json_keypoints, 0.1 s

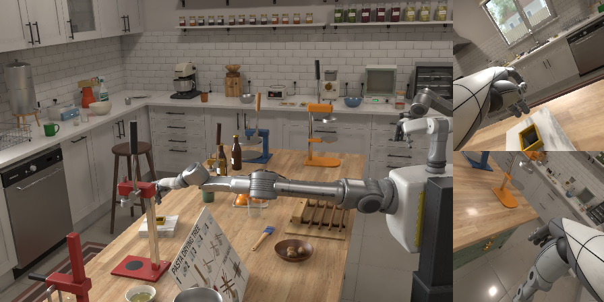R 603 -148 269, 0 0 -100, 100 0 0, 104, tips 9 -10 133, 25 112 135, 7 113 135, -11 113 131. L 466 1010 123, 23 31 -92, -25 -90 -36, 0, tips 28 -95 109, 25 -103 118, 6 -59 135, -12 -59 131. Base. Camera -1427 913 942, 95 -10 -31, -11 -99 -4
{"right": {"points": [602.9, -147.7, 388.7, 540.9, -147.9, 268.8, 664.6, -147.8, 268.6], "thumb": [8.8, -9.9, 133.1], "index": [24.9, 112.2, 134.9], "middle": [6.5, 112.7, 135.4], "ring": [-11.4, 113.1, 131.4]}, "left": {"points": [439.0, 973.5, 234.2, 463.5, 1001.4, 119.7, 468.6, 1019.4, 126.9], "thumb": [28.2, -95.5, 109.5], "index": [25.5, -103.1, 117.7], "middle": [6.3, -58.5, 135.4], "ring": [-11.7, -59.0, 130.9]}, "base": [0.0, 0.0, 0.000]}

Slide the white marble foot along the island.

{"right": {"points": [603.0, -148.1, 388.5, 541.1, -148.3, 268.6, 664.8, -148.2, 268.4]}, "left": {"points": [425.2, 999.5, 210.8, 450.7, 1035.3, 98.7, 453.6, 1053.3, 106.8], "thumb": [28.6, -95.2, 109.8], "index": [24.8, -90.4, 115.1], "middle": [6.3, -58.7, 134.8], "ring": [-11.7, -58.5, 130.6]}, "base": [0.0, -0.1, -0.001]}
